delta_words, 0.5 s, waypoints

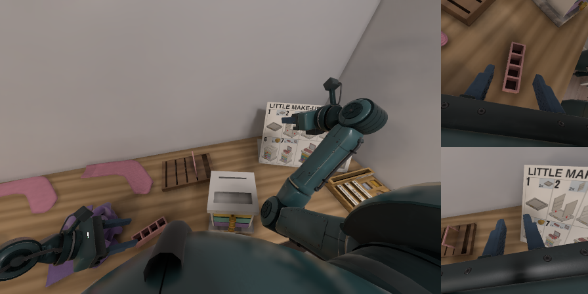R 240 284 432, -28 55 79, 94 0 33, 29. L -280 500 143, 56 72 41, 60 -1 -80, 64. Base. Head -15 44. Camera 588, 0 69 72, 100 0 0

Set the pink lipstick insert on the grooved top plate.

R right 0 L right 1 down 21 near 2 B500500500 E501500
